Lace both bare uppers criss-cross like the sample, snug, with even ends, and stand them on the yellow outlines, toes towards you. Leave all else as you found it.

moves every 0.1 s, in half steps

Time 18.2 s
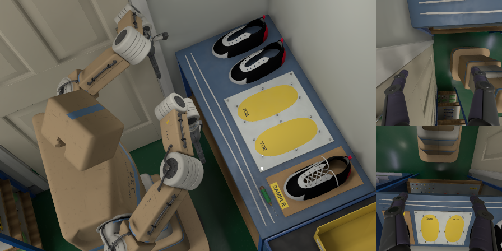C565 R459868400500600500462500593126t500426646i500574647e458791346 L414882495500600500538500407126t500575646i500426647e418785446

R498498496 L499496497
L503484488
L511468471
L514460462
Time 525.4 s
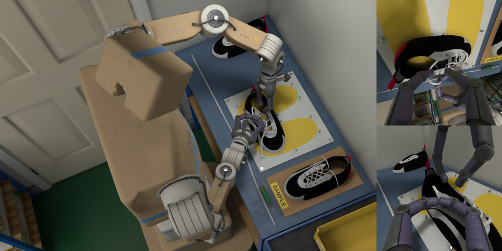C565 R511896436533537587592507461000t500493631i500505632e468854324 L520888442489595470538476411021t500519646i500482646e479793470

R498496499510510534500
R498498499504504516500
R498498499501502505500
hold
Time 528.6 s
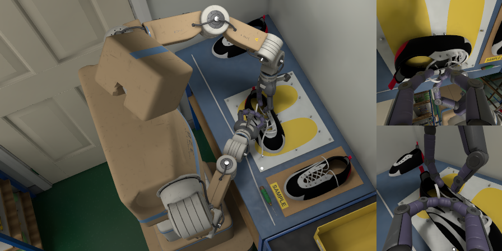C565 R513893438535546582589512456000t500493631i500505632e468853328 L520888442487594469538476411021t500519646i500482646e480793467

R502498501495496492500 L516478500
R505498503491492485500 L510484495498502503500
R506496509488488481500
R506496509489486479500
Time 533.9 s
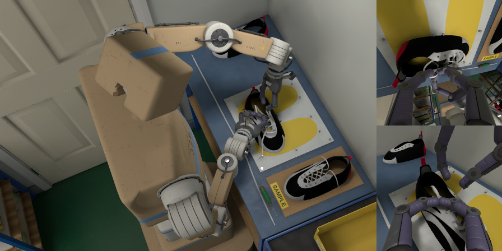C565 R515896439536549579593493463000t500493631i500505632e472853329 L523885442481592467539476411021t500519646i500482646e482795457

R497498498
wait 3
Rt500505497i500491494
Rt500498498i500500496
Rt500490500i500510498
Rt500488500i500514499
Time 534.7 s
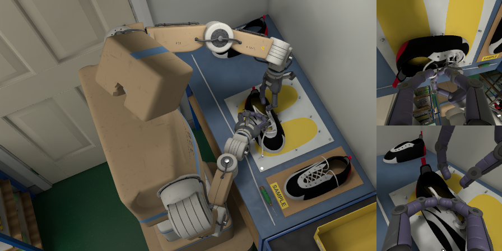C565 R514896438535549580593493463006t500487630i500509630e472853329 L523885442481592467539476411021t500519646i500482646e482795457

Rt500489500i500514500
Rt500495500i500508501
Ri500503500
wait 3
R498496499
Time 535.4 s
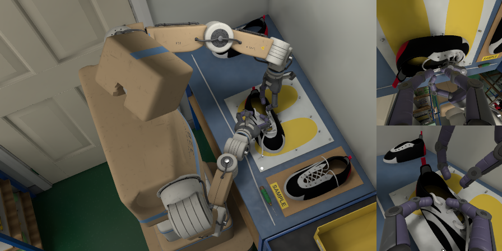C565 R514896438535549580593493463024t500479630i500520631e472853329 L523885442481592467539476411021t500519646i500482646e482795457

R498492499
hold
hold
hold
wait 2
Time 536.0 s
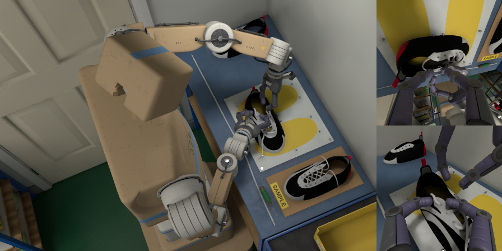C565 R514895438535549580593493463024t500479630i500520631e472853329 L523885442481592467539476411021t500519646i500482646e482795457

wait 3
R497490493
R494486487t500502500i500499500
R491482480499498495500t500504499i500497499
R490478475498496487500t500504500i500496500
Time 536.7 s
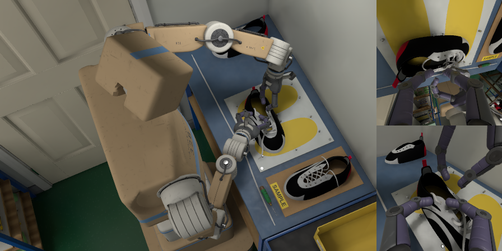C565 R513893436536549580593492463021t500481630i500519630e471854326 L523885442481592467539476411021t500519646i500482646e482795457

R488474469499490467500t500502499i500497499
R488476467500484453500t500501500i500499500
R491482476501486461500t500500499i500498499
R494490487500492477500t500498500i500500501
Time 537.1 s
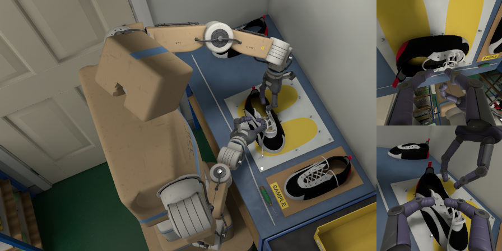C565 R512889431540540582591468472016t500484630i500516630e471855318 L523885442481592467539476411021t500519646i500482646e482795457

Rt500501499i500497499
Rt500500501i500500501
hold
Rt500500501
Ri500501500
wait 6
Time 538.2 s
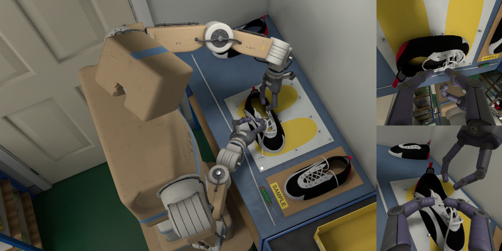C565 R511889430540539583590465473016t500483630i500516630e471855317 L523885442481592467539476411021t500519646i500482646e482795457

R499498502t500501499i500498499 L497492517491496488500
R499498502497500498500t500503498i500495498 L502486532482492475500
R498502508486494492500t500501500i500499500 L504482535482492472500
R496506514476488485500t500502499i500497499 L503486525486496480500
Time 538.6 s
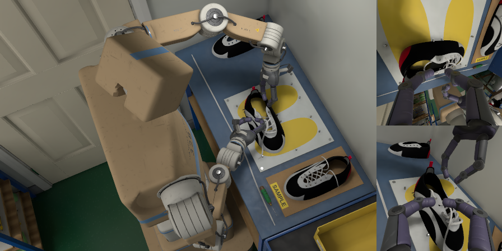C565 R511889431540541582589462476011t500485629i500513629e471855318 L524884447494591458539463415021t500519646i500482646e477794474

R497512520463480480500t500502501i500499501 L501490510
R501514522454478476500t500501500i500498500 L500494500498500496500
R500514523453476474500t500501501i500500501e544484555
R498514522455478475500t500501499i500498499e541482556
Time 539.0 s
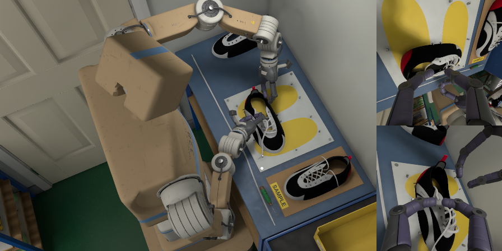C565 R511893435536558573583445502009t500487630i500512630e478853326 L525883448499589455537459417021t500519646i500482646e475794479

R497510517465482481500t500500501i500501501
R496504510478490489500
R497500505489494495500t500500501i500501501
hold
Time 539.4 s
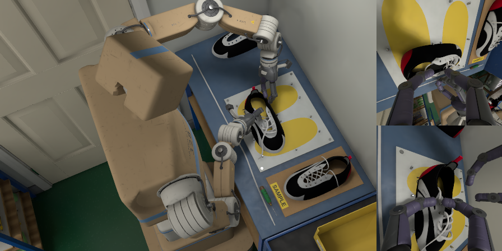C565 R511895438536567565577439520009t500487630i500512631e482850333 L525883449499589455537459417021t500519646i500482646e475794479

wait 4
L498496496
hold
L498496496
hold
hold
R503502502
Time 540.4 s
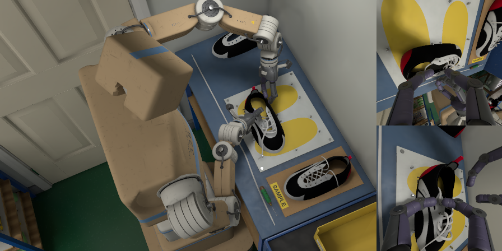C565 R511895438536568564577439521009t500487630i500512631e482850333 L525883448499589455537459417021t500519646i500482646e475794479

R507508507
R508508510
R505506508
R502504504
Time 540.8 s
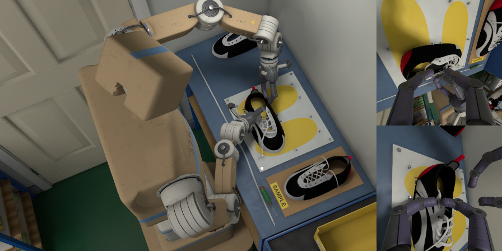C565 R513897440536568564577439521009t500487630i500512631e483850336 L525883448499589455537459417021t500519646i500482646e475794479

hold
hold
hold
Rt500505500i500495500
hold
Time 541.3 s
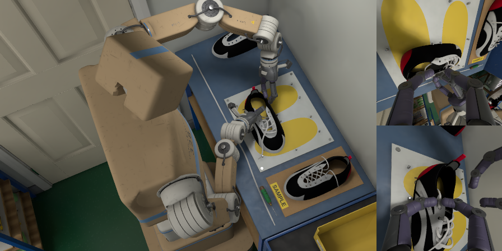C565 R513898441536568564577439521005t500489630i500511631e483850336 L525883448499589455537459417021t500519646i500482646e475794479

Rt500505500i500495500
Rt500504500i500495500
Rt500499499i500499499
Rt500502498i500496497
Rt500504497i500493496
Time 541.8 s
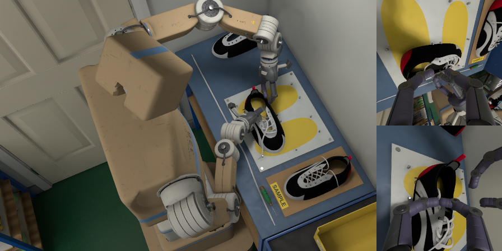C565 R513898441536568564577439521000t500493630i500506630e483850336 L525883448499589455537459417021t500519646i500482646e475794479

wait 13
R500496496
hold
hold
hold
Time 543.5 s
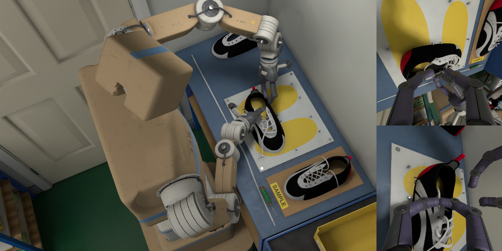C565 R513898440536568564577439521000t500493630i500506630e483850336 L525883448499589455537459417021t500519646i500482646e475794479

R496494495511504502500
R495488492522508502500
R496488488535512505500
R497488486542512507500 L498496496
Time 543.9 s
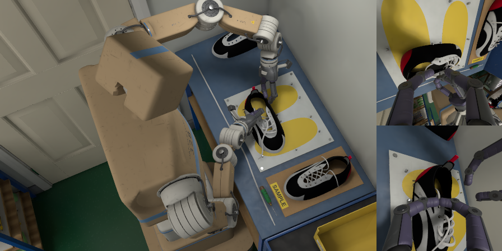C565 R513896440538559571578439509000t500493630i500506630e480851332 L525883448499589455537459417021t500519646i500482646e475794479

R499490483545512511500
R499490486547512512500
R500494488531508507500
R499498495512502503500
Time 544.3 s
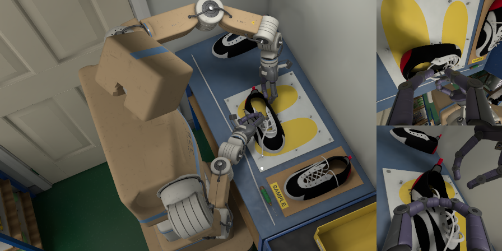C565 R513894437541540582582445486000t500493630i500506630e475853325 L525883448499589455537459417021t500519646i500482646e475794478

hold
R498498499
hold
hold
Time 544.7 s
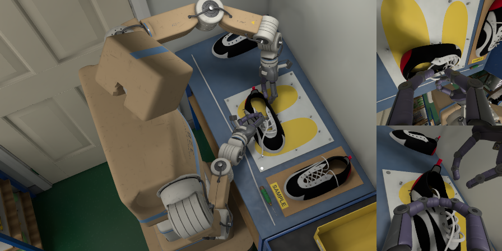C565 R513894437541539583582445485000t500493630i500506630e475853325 L525883448499589455537459417021t500519646i500482646e475794478

L487500499495474509500t500499500i500502500
L475502499490448517500t500495499i500507498
L465506500484428526500t500499500i500501500
L461508499480418530500t500495498i500506498
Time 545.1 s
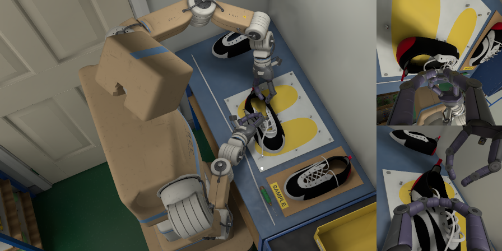C565 R513894437541539583582445485000t500493630i500506630e475853325 L521884448505586449571461441015t500516645i500485645e469798487

L460512501477414533500t500499500i500500501
L461516499474416535500t500496499i500506499
L462520498469418540500t500503501i500497501
L462524498466418540500t500502501i500497501
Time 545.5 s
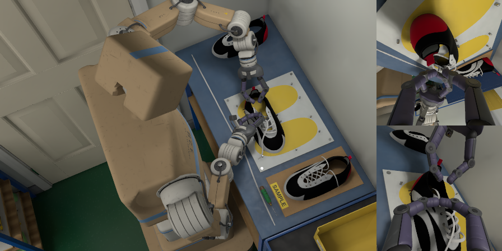C565 R513894438541539583582445485000t500493630i500506630e475853325 L514887448516579441597475492009t500514645i500488645e453809498

L471518498473438533500
L478512498480460521500
L490502496490482508500
hold
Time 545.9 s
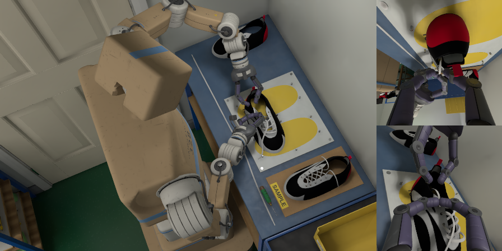C565 R513894438541539583582445485000t500493630i500506630e475853325 L510890449523574436596493526015t500516646i500484646e444815500

hold
hold
L499498497500500500500
L500502493
L503508488
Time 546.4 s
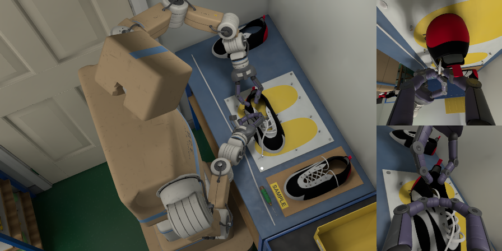C565 R513894438541539583582445485000t500493630i500506630e475853325 L510891448523573436596493527015t500516646i500484646e444816500

L506512483
L509514482500502500500
L507512485
hold
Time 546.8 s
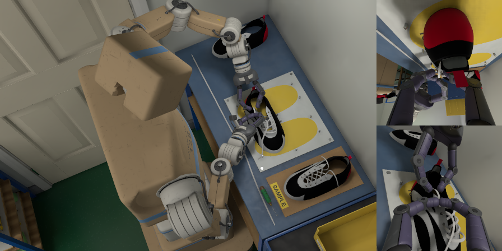C565 R513894437541539583582445485000t500493630i500506630e475853325 L511894445522573436596494526015t500516646i500484646e447817497

hold
hold
Lt500496500i500504500
hold
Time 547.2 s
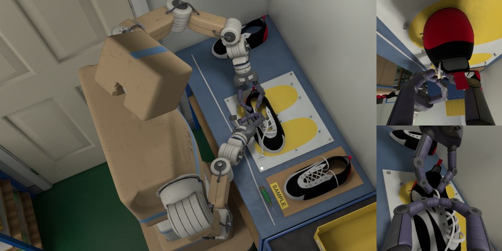C565 R513894438541539583582445485000t500493630i500506630e475853325 L511894445522573436596494526012t500514646i500486646e447818497

Lt500496500i500504500
Lt500496500i500504500
L499498497t500496500i500504500
Lt500496500i500504500
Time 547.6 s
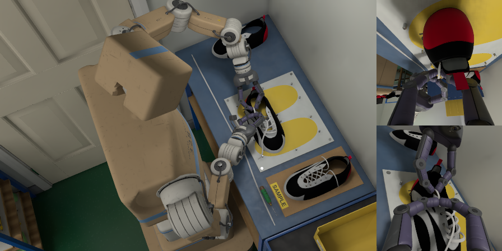C565 R513894438541539583582445485000t500493630i500506630e475853325 L511894445522573436596494526003t500509646i500490646e447818497

Lt500496500i500505500
Lt500496500i500505500
Lt500495500i500505500
Lt500494499i500507499
Lt500497499i500503499
Lt500493497i500509496
Lt500490495i500513494
Lt500491496
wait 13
L499496497
hold
hold
hold
